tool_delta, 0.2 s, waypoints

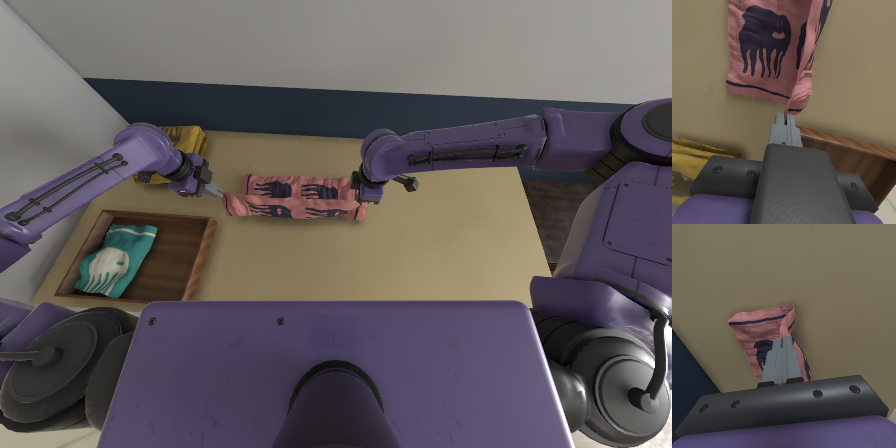R 73 539 322, -9 99 14, -5 14 -99, 1. L -337 541 340, 16 98 12, -4 13 -99, 2. Base. Head 0 66. Camera 1485, 0 91 41, 100 0 0

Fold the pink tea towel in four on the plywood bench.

R504462519487500501499 L499461519487500498498 B500500500
